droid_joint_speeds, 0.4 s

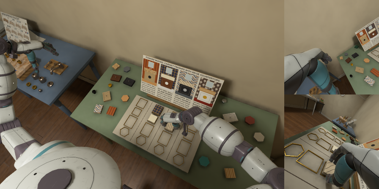R joints 89 44 -97 109 91 -42 -33, 557 -24 52, 0 0 -100, 0 100 0, 44, tips 21 25 153, 33 89 155, 9 89 154. L joints 12 68 55 109 78 -106 1, 439 673 484, 0 0 -100, -100 0 0, 119, tips 21 14 152, 34 -129 154, 9 -130 154. Torso joints 522. Base. Camera 160 -197 1143, 41 35 -84, 49 -86 -13

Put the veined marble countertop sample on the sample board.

[-0.03, -0.01, 0.00, -0.02, -0.01, 0.01, -0.02, 0.76, 0.000, 0.000, 0.000, 0.000, 0.000, 0.000, 0.000, 0.000, 0.000, 0.00, 0.00, 0.00, 0.00, 0.00, 0.00, 0.00, 0.00, 0.000, 0.000, 0.000, 0.000, 0.000, 0.000, 0.000, 0.000, 0.000, 0.000, 0.000, 0.000, 0.000]
